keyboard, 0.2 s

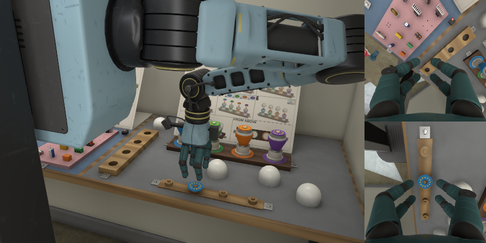R 39 398 662, 0 100 0, 33 0 94, 42, tips 18 -29 131, 19 29 131, -19 29 131, -19 -28 131. L -260 267 869, 0 100 1, 91 0 42, 19, tips 19 18 131, 19 -18 131, -19 -18 131, -19 18 131. Base. Camera 469, 0 38 93, 100 -1 0

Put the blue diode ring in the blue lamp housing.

R> f8 w1 L> x1
